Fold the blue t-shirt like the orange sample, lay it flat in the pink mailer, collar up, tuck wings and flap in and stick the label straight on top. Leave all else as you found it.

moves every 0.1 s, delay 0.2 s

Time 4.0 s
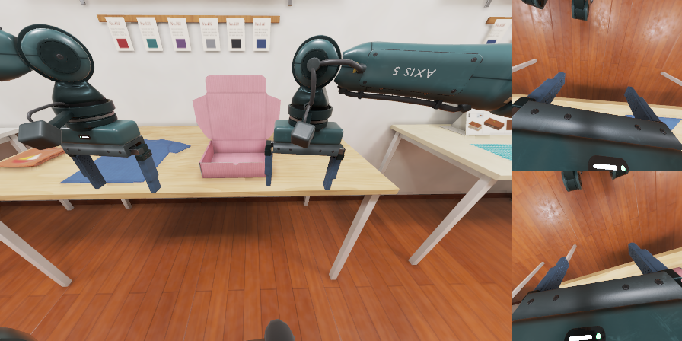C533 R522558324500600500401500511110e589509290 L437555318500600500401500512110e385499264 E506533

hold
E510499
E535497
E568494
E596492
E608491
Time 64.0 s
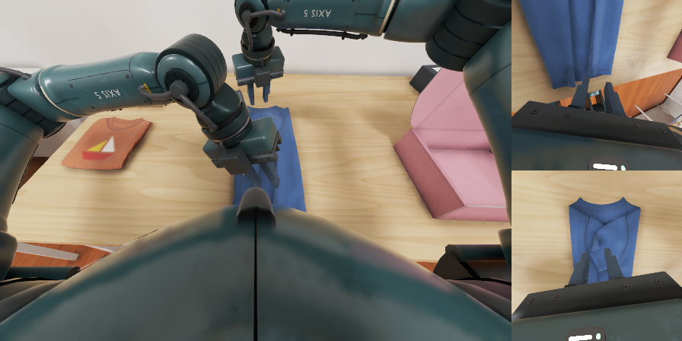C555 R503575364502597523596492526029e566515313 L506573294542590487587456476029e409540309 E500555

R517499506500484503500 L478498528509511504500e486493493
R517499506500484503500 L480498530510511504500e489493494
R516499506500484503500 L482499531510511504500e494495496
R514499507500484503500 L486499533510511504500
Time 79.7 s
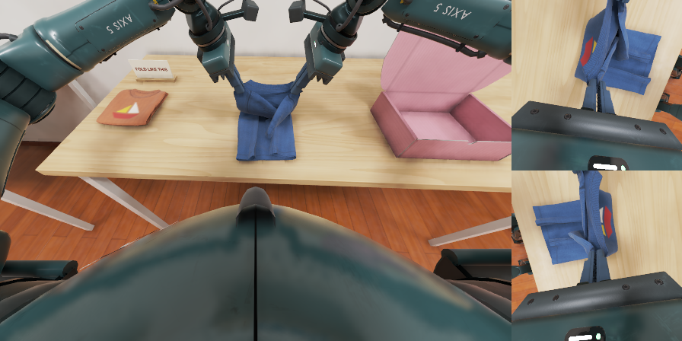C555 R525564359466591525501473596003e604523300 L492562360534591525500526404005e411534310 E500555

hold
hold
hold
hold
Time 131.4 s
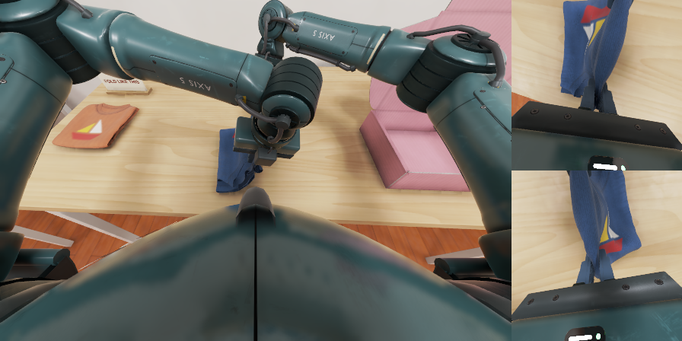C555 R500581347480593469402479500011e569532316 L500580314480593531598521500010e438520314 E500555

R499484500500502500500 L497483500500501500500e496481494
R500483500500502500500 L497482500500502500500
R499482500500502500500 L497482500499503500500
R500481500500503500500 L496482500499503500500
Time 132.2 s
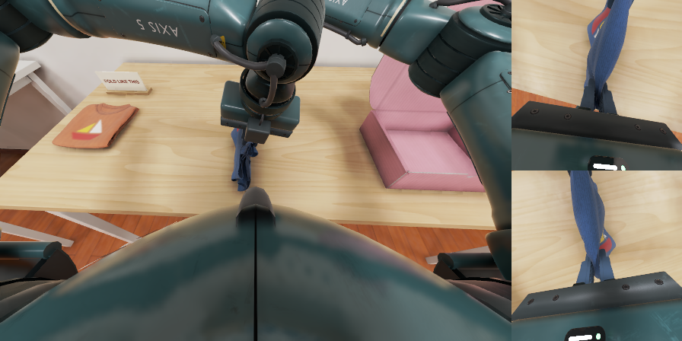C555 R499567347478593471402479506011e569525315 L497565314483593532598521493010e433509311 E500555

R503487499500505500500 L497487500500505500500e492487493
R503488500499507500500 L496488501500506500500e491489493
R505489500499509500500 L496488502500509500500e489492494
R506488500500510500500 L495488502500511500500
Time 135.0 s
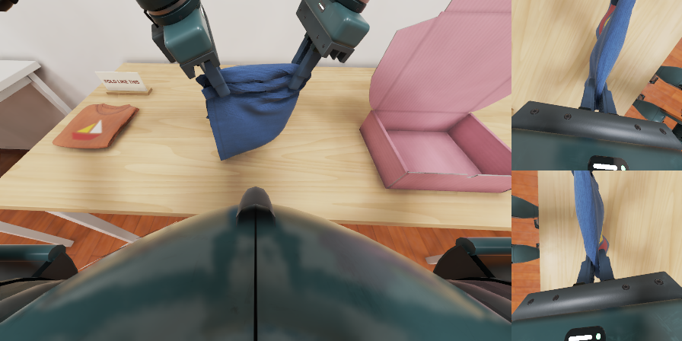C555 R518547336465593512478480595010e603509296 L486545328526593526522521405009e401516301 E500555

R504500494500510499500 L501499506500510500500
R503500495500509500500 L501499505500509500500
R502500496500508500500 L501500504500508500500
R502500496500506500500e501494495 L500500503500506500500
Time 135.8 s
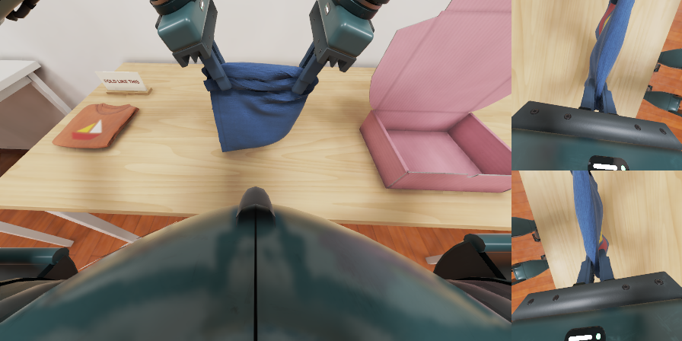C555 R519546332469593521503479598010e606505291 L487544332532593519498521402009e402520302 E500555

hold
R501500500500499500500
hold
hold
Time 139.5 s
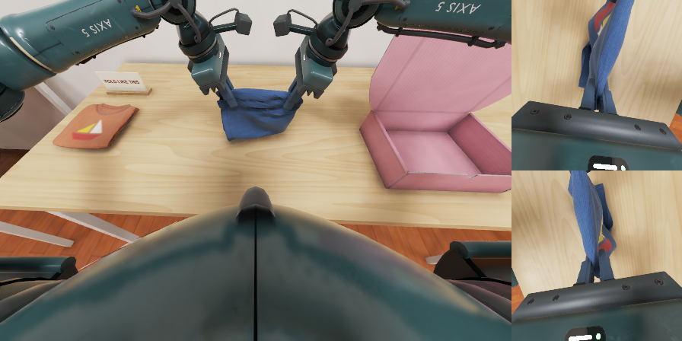C555 R520568347470593521504479598010e602515298 L488566348532593519496521402009e404531305 E500555

R500517480 L498516480
R500517480 L499517479
R500517480 L499517479
R501516480 L499516480
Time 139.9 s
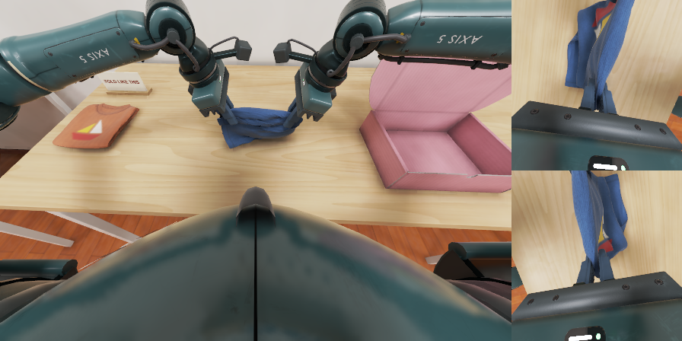C555 R520575338469593521504479598010e606517297 L488573339532593519496521402009e400534303 E500555

R501516481e503501497 L499515481
R500516482 L499515481e495501497
R500515483e501500499 L499515483500500501500e496502497
R501514485e501506500 L499514485
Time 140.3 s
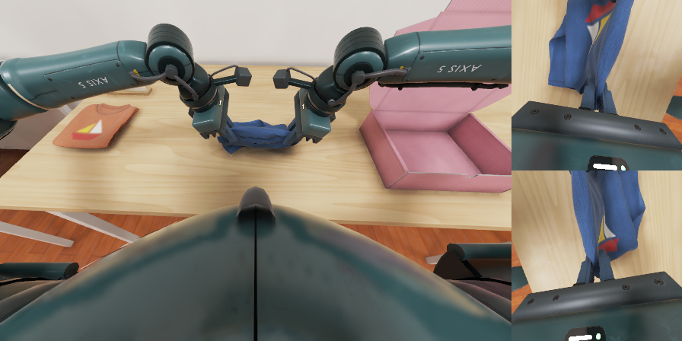C555 R520581330469593521503479598010e608519295 L487580331532593519496521402009e397537301 E500555

R501514487 L499514486
R501514489 L499513488
R500512491500500499500 L499513491
R500512493 L499512493
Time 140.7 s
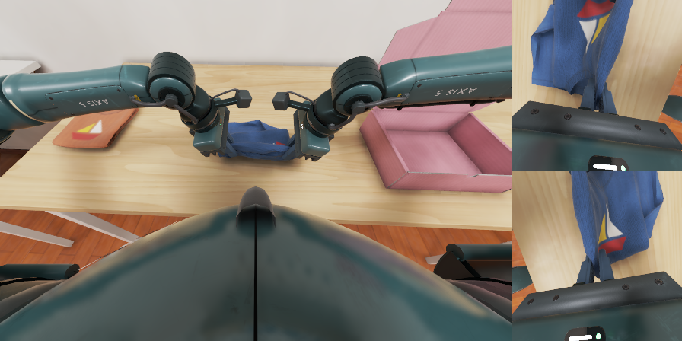C555 R519587323469593521503479598010e609521295 L487586324532593519496521402009e396539300 E500555

R500512494 L499511494
R501511495 L499510494
R501509496 L499510495
R501509497 L499509496
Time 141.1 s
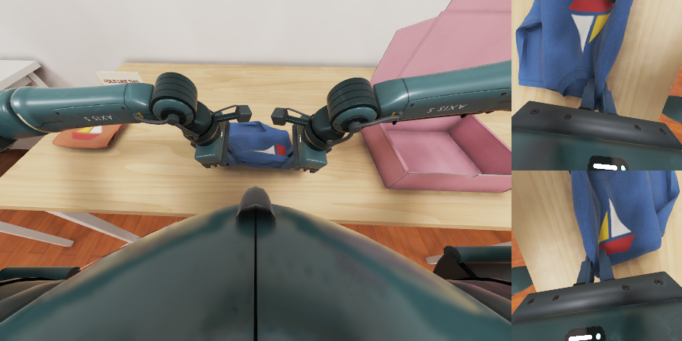C555 R519593320470593521503479598010e608523296 L487591321532593519496521402009e395541299 E500555

R501508498 L499507498
R501506498 L499506499
R501505499 L499505499
R501505500 L499504499
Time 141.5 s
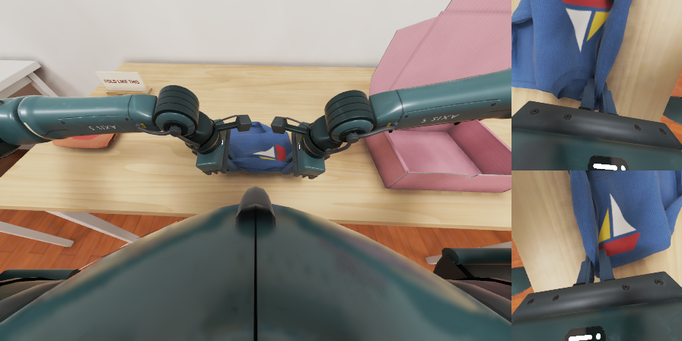C555 R519596318470593521503479598010e608525297 L487594319532593519496521402009e395543299 E500555

hold
L499503500
hold
hold
hold
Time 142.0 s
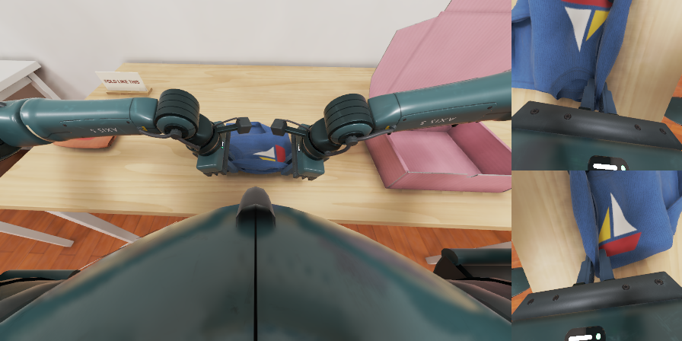C555 R519597318469593521503479598010e608525297 L487595319532593519496522402009e395544299 E500555

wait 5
R501503498498500499505 L499502499499499501507
R501502497498500499510 L499502498498499501510
R501502496497500500507 L500501496497500501500
R500500496496500500510 L500500495496500500512
R500499495496500500500 L500500495496499500500
R499499495496499500519 L500499495496499500515
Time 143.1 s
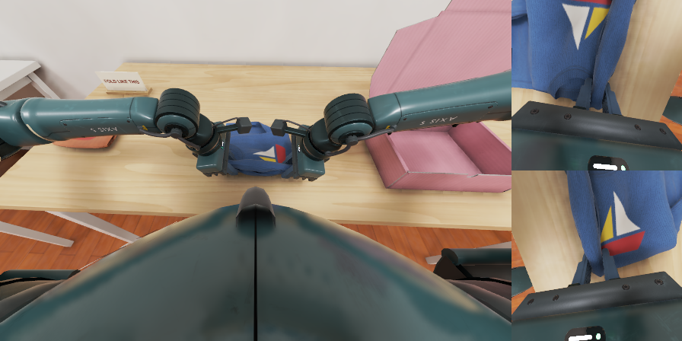C555 R519597317470593519504481598021e608525297 L487595318531593517496519402020e395544299 E500555

R499499495496499500500 L501499494496500500500
R499500495497500500514 L500499494497500500514
R500500494497500500500 L500500494497500500500
R500500493497500500513 L500500493497500500513
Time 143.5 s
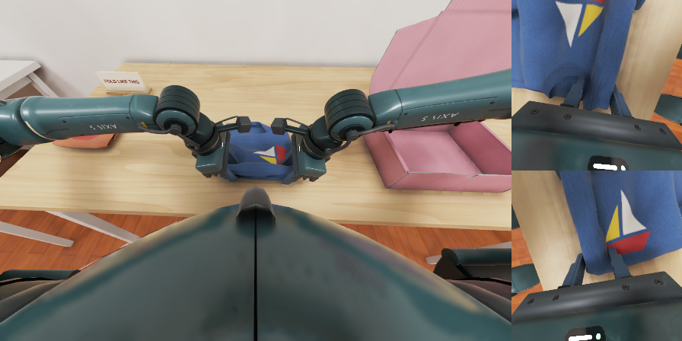C555 R519596315469594513503487599043e608525297 L487595316531594512497513401043e395544299 E500555

R500500493497500500500e499496500 L500500493497500500500
R499499493497500500513 L500499493497500500513
R499499494497500500500 L500499494497500500500
R500499495498500500500 L500499495497500500500
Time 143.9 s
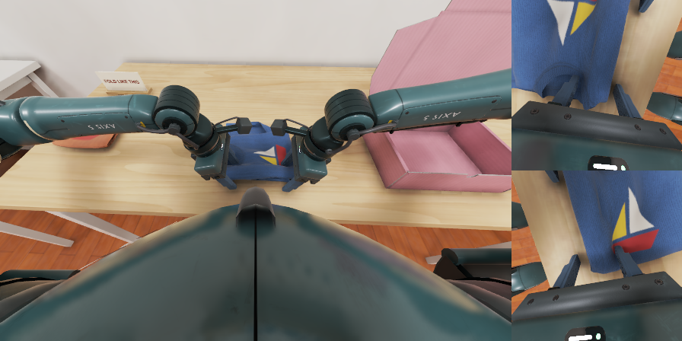C555 R519596312469595509503491600064e608525297 L487595313531595507497509400064e395544299 E500555

R501497497498500500500 L500497497498500500500
R501493498498500500500 L499493498498500500500
R501489498498500500500 L499489498498500500500
R502486498498500500500 L498486499498500500500
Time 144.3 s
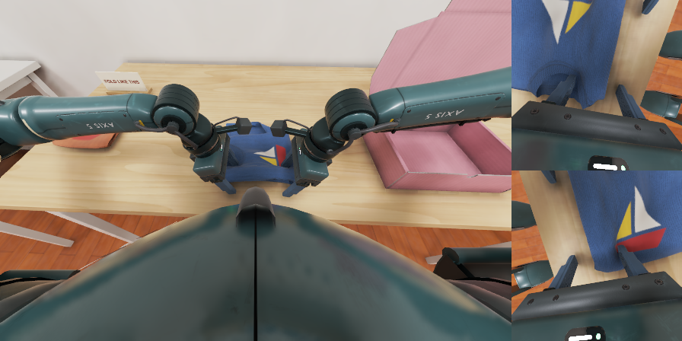C555 R519596310470595506503495600075e608524296 L487594311531595504497505400075e395544299 E500555

R502484498497500500500 L497484499498500500500
R503484499498500500497 L497483499498500500497
R504484500499500500500 L496484500
R506485500499500500495 L495485501499500500495
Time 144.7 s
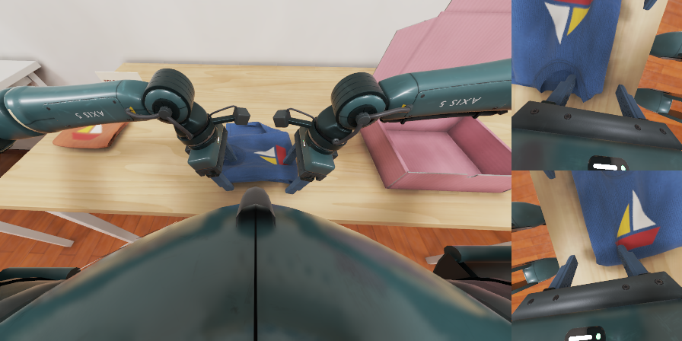C555 R520590309469595502504499600075e610522295 L486588310531595501497502400075e394541299 E500555

R508485502 L492485502e494489496
R511485503500499500495 L488485503499500500495
R515484504 L485484504
R516484505 L485484505
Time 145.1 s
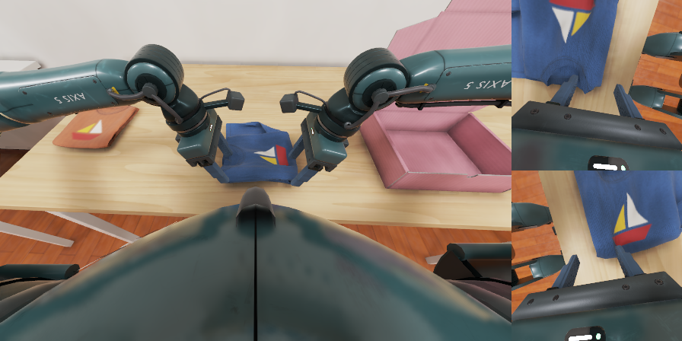C555 R523583309469595501504500600067e612520292 L484581311531595499497500400067e393537298 E500555

R514488504 L487487505
R510492503 L490491504
R505495502 L494495502
R502498500500500500497 L498499501500500500497
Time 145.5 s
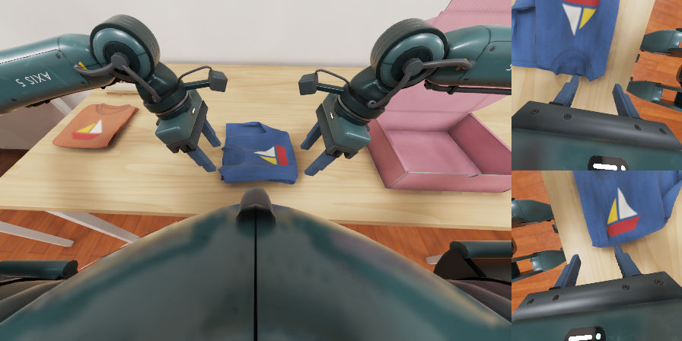C555 R529576311469595501503500600062e617519286 L477575313531595499497500400062e388534294 E500555

L500501500500500500497
R500501500
hold
L500500500
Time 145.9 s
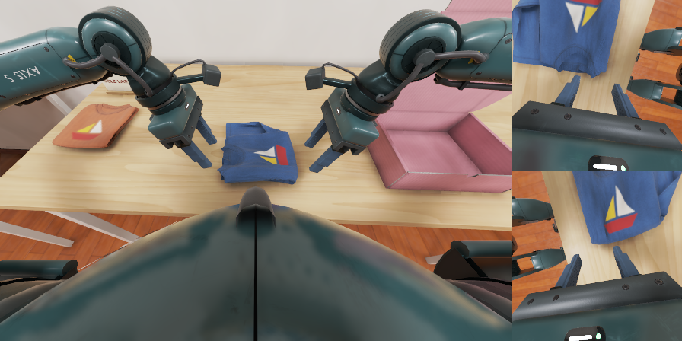C555 R530575312469595501503500600059e618519285 L476574313531595499497500400059e387534293 E500555

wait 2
R497499504500500501500e497496502 L498500505
R494498510500500501497 L496500511500500499496
R490496516500500502500 L494501517500500497500
R486496519500500503500 L494501522500499496491
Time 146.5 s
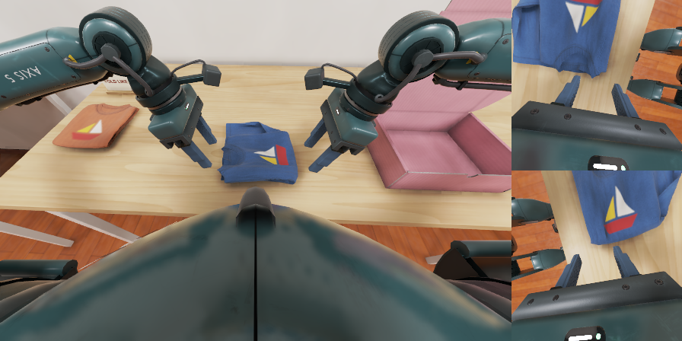C555 R530575312469595501503500600059e618519285 L476574314531595499497500400059e387534293 E500555

R483496522500500503500 L494501526500499496500
R481496525500500503495 L495501529500500495496
R480496525500499504500 L496501529500500495500
R479497524500499504497 L498502528500499495495
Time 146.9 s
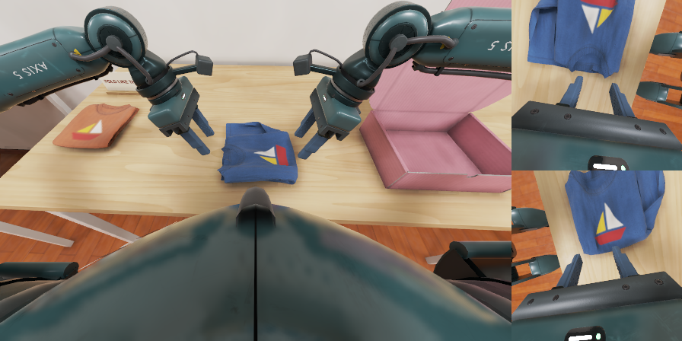C555 R524573321466594501503500600056e613518291 L473574323536593499497500400050e386536292 E500555

R479498522501500504500 L499502527501499495500
R479499520501500504497 L499503527501499495495
R480499519500500504500 L500503526500500495500
R479500518500500504500e482499512 L502503525500500495497
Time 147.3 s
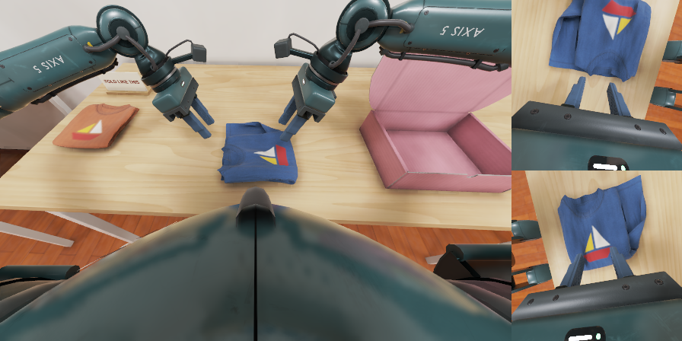C555 R515572331460592500502500600048e605519298 L472574336544590499498500400041e388539293 E500555

R478502517501500503500e482501512 L503505524500499494500
R478505516501500503497e482505512 L504508522500499494500
R478512515500500503500 L507512522500500494500
R479516513500500503500 L510516521501500494495
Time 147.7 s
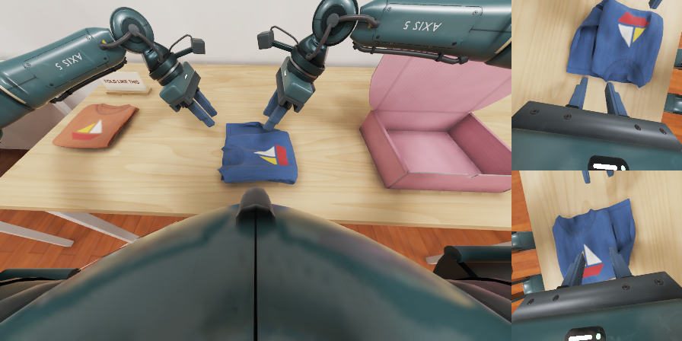C555 R506572339456590501502500600045e597520304 L473576347551586499498500400033e391542296 E500555

R480517511500500503500 L511517518501500495500
R483516509500500503500 L511516515500500496500
R487513507 L509512511500500496500
R491510504501500501497 L506508507
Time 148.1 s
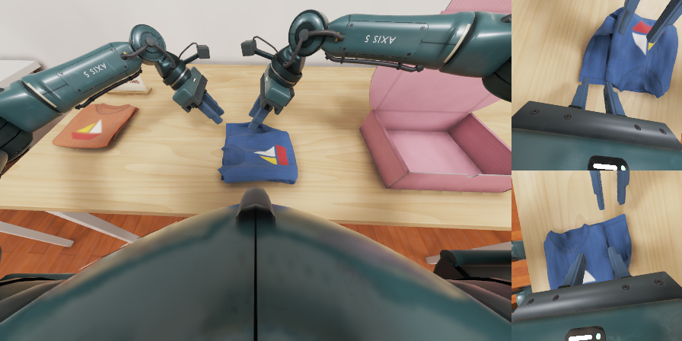C555 R496579345452588500501501600042e589524309 L477582356558581499498500400028e396546300 E500555

R495505501 L503504503
hold
L500500500
hold
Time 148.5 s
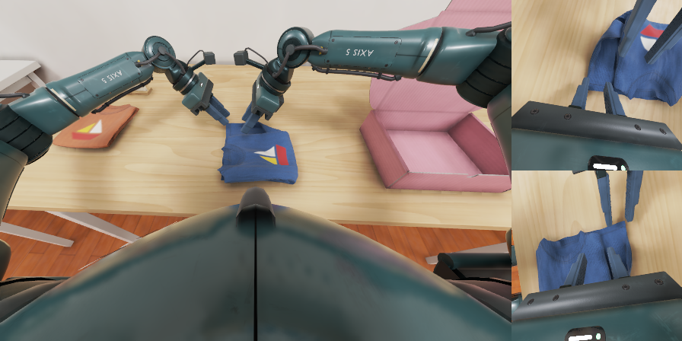C555 R492583347450587501501500600039e586527311 L480586360561579499498500400028e399549301 E500555

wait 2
R501502500 L501502500500500499500
R501505500 L501504501
R502509500501500500500 L501506501e501499501
R502512500502500500500 L502508500
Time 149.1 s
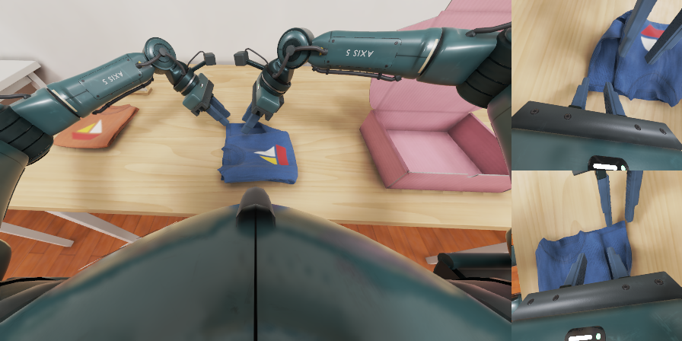C555 R492584347450587501501500600039e586527311 L480586360562579499498500400028e399549301 E500555

R502513500 L503509500
R501512500501500500500 L502509501
R500512501 L501509501
R500512500501500500500 L501509500
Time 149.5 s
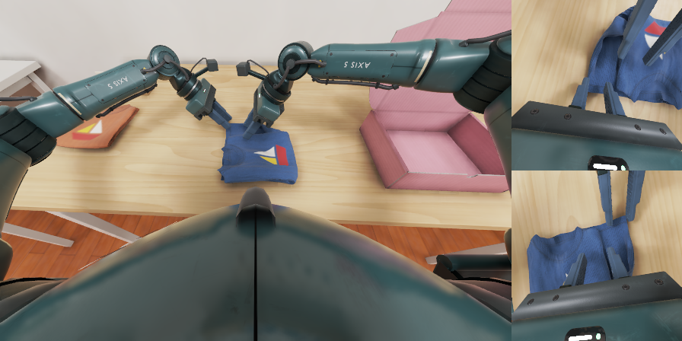C555 R493589347450587502501498600039e587529311 L481590360562579499498500400028e400550302 E500555

R500513500 L502509499
R500512500 L502509500
R500509500 L501507500
R500506500 L500505500500500500497
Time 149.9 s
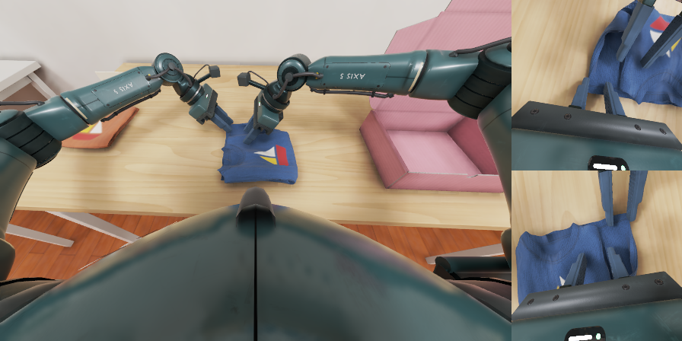C555 R493594347450587503501497600039e587532311 L482594360562579499498500400028e400552302 E500555

R500504500 L500505500500500501509
hold
hold
hold
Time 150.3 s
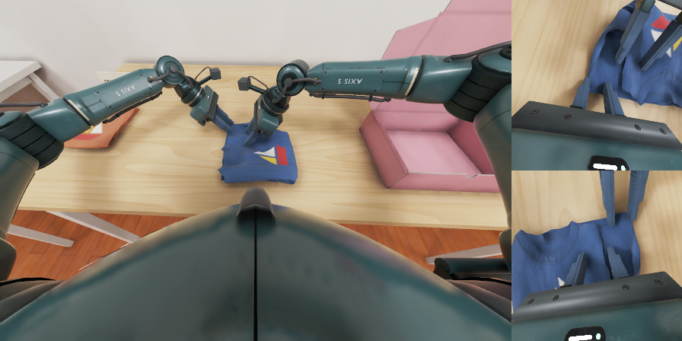C555 R493596347450586504501496600039e586534311 L482595360562579499498501400027e401553302 E500555

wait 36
L500504499
R500503498500500500493 L500503498500500500496
R500503497 L500503497
R501502497500500499490 L499503497499500501492
R501502498 L499503498
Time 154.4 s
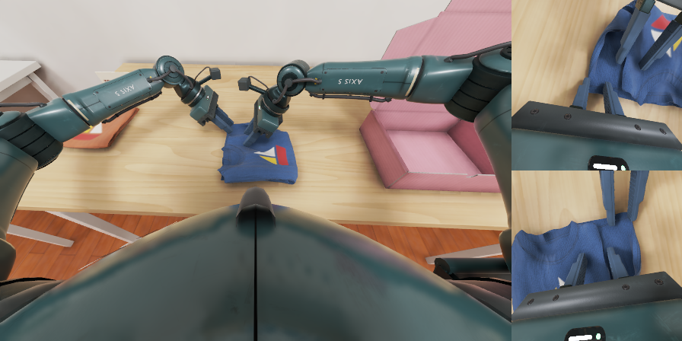C555 R493596346449586504501497600034e587534311 L482595360562578500498501400023e401553302 E500555

R500503498500500500492 L499503498500500501497
R500502498 L499503498
R501502498500500499495 L500503498500500500496
R501503497 L500503497
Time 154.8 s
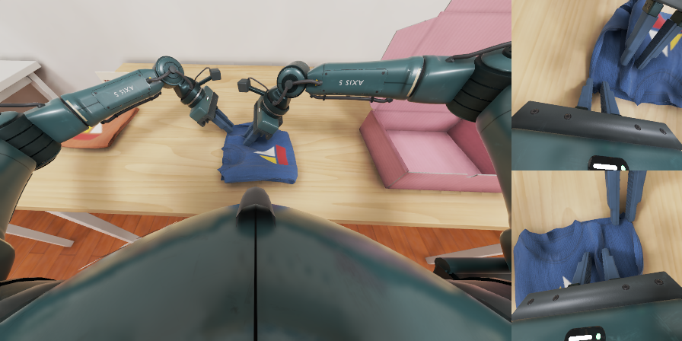C555 R493596345450586504501497600021e587533311 L482595359562579500498501400015e400552301 E500555

R500502497500500500494 L499503497499500500497
R501502497
R501502498500501500497 L500503498500500501497
R500503498 L500503497
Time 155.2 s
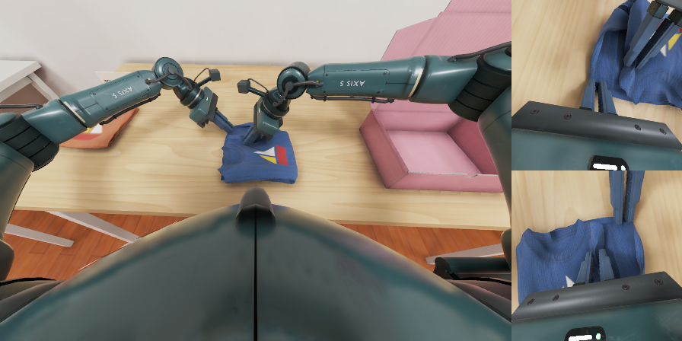C555 R493596344450586504501496600011e587533311 L482595358562578499499500400008e399553301 E500555

R500502498500500499500 L499503497499500501504
R500502498
hold
hold
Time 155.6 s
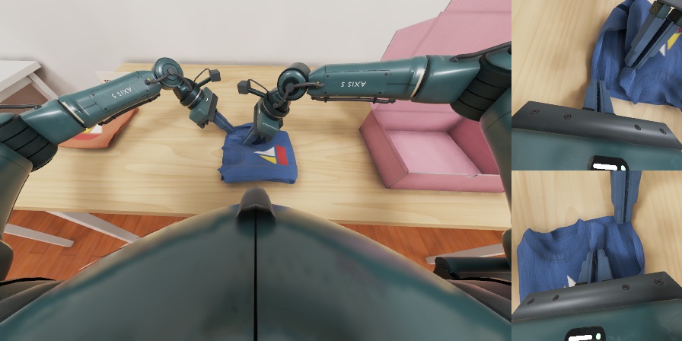C555 R493596343450586504502496600007e588533310 L482595357562579499499500400004e399553300 E500555

L500503500500500500495
hold
hold
hold
hold
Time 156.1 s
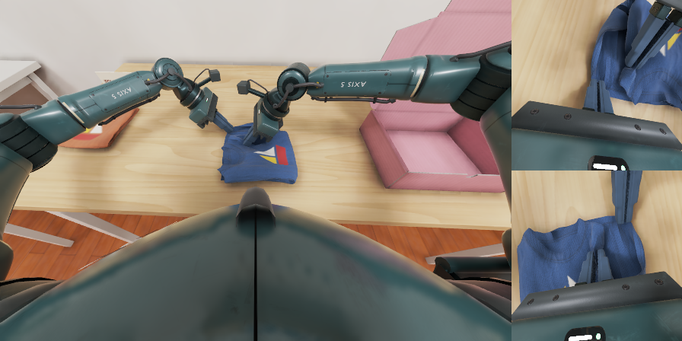C555 R493596343450587504502496600007e588533310 L482595358562578500499501400002e399553300 E500555

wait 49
R501499499
R501496498
R500491498
R500487498500500500495
R500485497
R500485496e502489498
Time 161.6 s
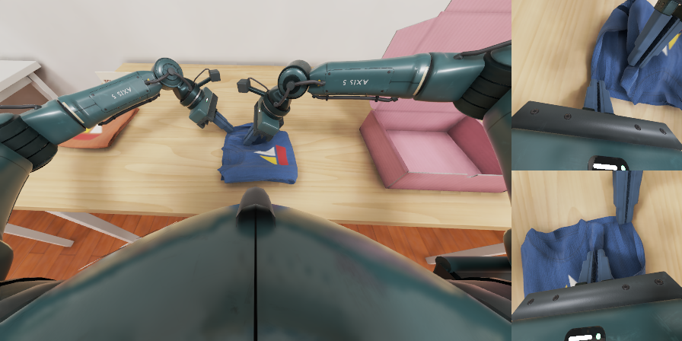C555 R493594342450587504502496600006e588531310 L482594358562578500499500400002e399553300 E500555

R501486496e501488498
R502486495
R503487494
R504487494
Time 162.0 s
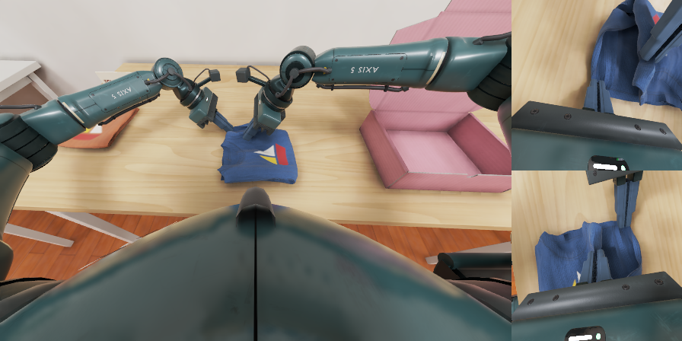C555 R493587341450587504502496600004e589527309 L482594358562578500499500400002e399553300 E500555

R503489495
R502493496
hold
hold
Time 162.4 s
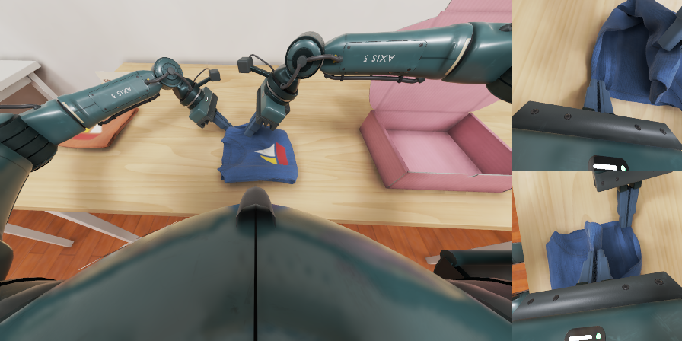C555 R495582338450587504502496600004e591524308 L482594358562578500499500400002e399553300 E500555

R500500500
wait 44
L499500498501500501500
L499497497503500501500
L500494496505500500500
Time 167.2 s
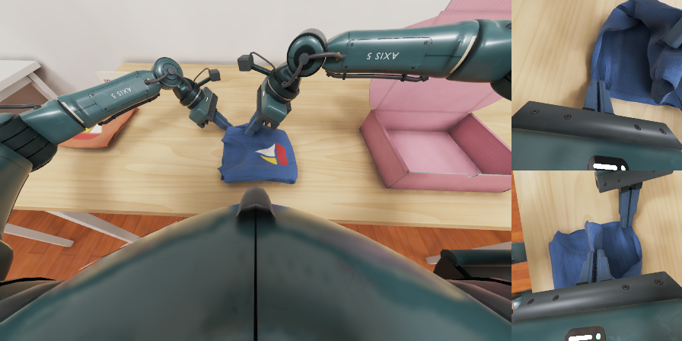C555 R495581338450587504502496600004e592523307 L482594358562578500499500400002e399553300 E500555

L500491495506501500500
L500491493508501500500
L500493492509500500500
L500494490509500500500
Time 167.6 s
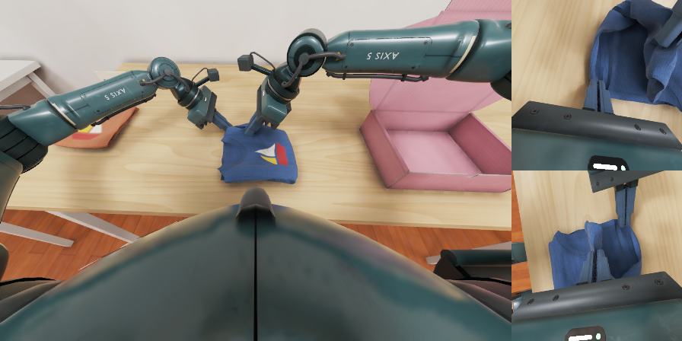C555 R495581338450587504502496600004e592523307 L482592356562579505498507400002e396551298 E500555

L500495490509500499500
L500497490509500499500
L500499490509500500500
L500500490509500500500
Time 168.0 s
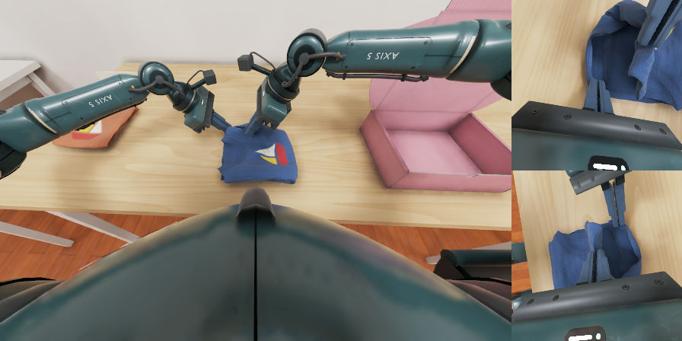C555 R495581338450587504502496600004e592523307 L482589352562577516499521402002e390550294 E500555

L500500491510500500500
L499501491510500500500
L499502491509500500500
L499503491509500500500
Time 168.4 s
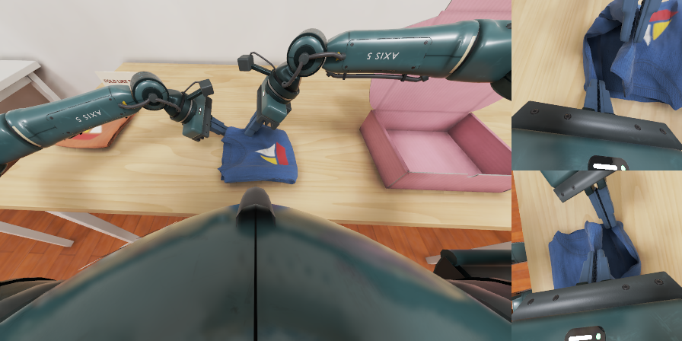C555 R495581338450587504502496600004e592523307 L482589347562574527499535406002e386551289 E500555

L499503492509500500500
L500504493508501500500
L499504494507500500500
L500503495506500500500
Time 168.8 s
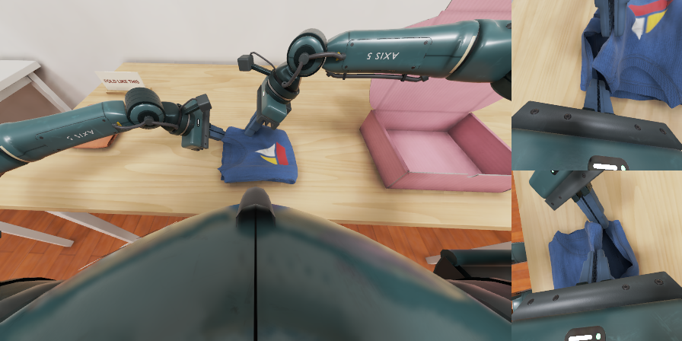C555 R495581338450587504502496600004e592523307 L481590343562569537499548412002e382552284 E500555

L500503497504500500500
hold
hold
L500500499
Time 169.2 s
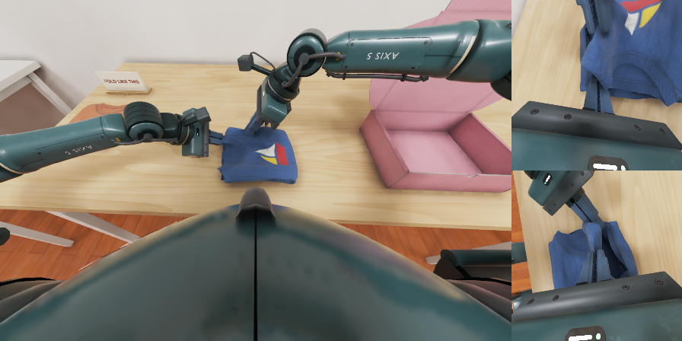C555 R495581338450587504502496600004e592523307 L481591341562565543499556417002e381553281 E500555

hold
hold
hold
hold
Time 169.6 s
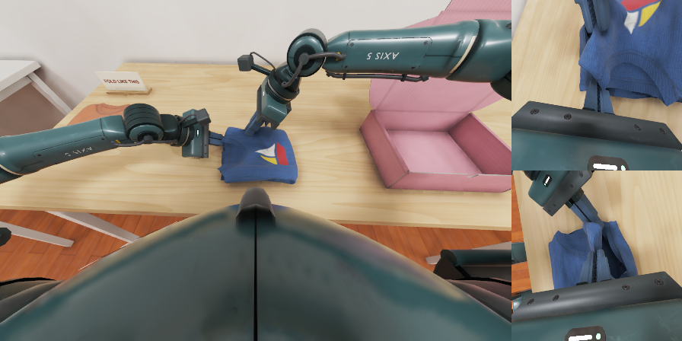C555 R495581338450587504502496600004e592523307 L481592341562565543499556417002e380553281 E500555

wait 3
L500500499501500500500
R500499499 L499500498
R501498498 L499500496
R501497498 L499499494501500500500
R501498498 L499499493
R500498497 L499500493501500500500e496496496
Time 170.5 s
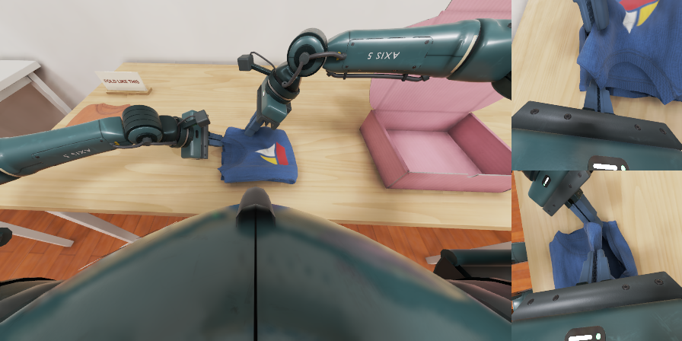C555 R495581337450587504502496600004e592523307 L481592340562565543499556417002e380553280 E500555

R500498497 L498500494
R501497497 L499500494501500500500
R501498497 L499500494
R500498497 L499500494501500500500
